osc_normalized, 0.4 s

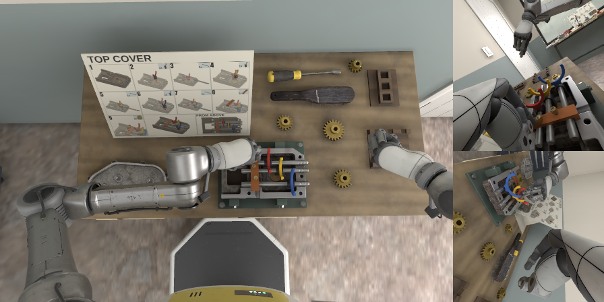R 458 -393 195, 71 -17 -68, 21 98 -2, 6, tips 16 35 134, 17 67 136, 7 47 80, -11 44 71. L 423 -67 90, 7 -33 -94, -30 89 -33, 0, tips 22 -47 87, 19 -50 134, 6 -47 80, -11 -43 72. Base. Camera 273 -6 1051, 18 1 -98, -1 -100 -1

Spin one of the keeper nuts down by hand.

[-0.001, 0.003, 0.001, 0.000, 0.000, 0.000, 0.87, 0.000, 0.000, 0.000, 0.000, 0.000, 0.000, 0.000, 0.000, 0.000, 0.000, 0.000, 0.000, -0.034, -0.062, 0.004, 0.000, 0.000, 0.000, 1.00, 0.000, 0.000, 0.000, 0.000, 0.000, 0.000, 0.000, 0.000, 0.000, 0.000, 0.000, 0.000, 0.000, 0.000, 0.000]
